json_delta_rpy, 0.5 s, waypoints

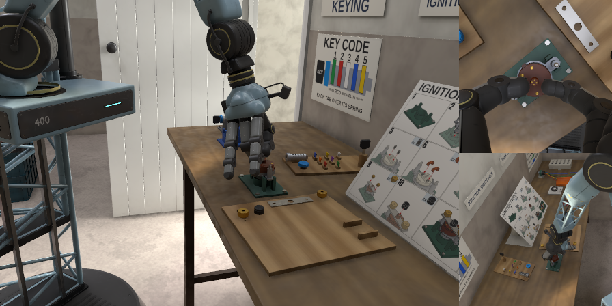R 565 225 74, 32 6 -95, 7 -100 -4, 14, tips 0 -20 158, 30 124 158, 0 17 160, -30 125 157. Camera 887 -555 376, -44 83 -33, 88 48 3

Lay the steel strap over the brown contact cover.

{"arm": {"position": {"x": -0.8, "y": 0.2, "z": 11.9}, "rotation": {"roll": 0.0, "pitch": 0.0, "yaw": 0.1}, "thumb": {"thumb_x": 0.0, "thumb_y": -0.6, "thumb_z": 0.0}, "index": {"index_x": 0.0, "index_y": -0.2, "index_z": 0.3}, "middle": {"middle_x": 0.0, "middle_y": 0.1, "middle_z": -0.1}, "ring": {"ring_x": 0.0, "ring_y": 1.2, "ring_z": -1.4}}}
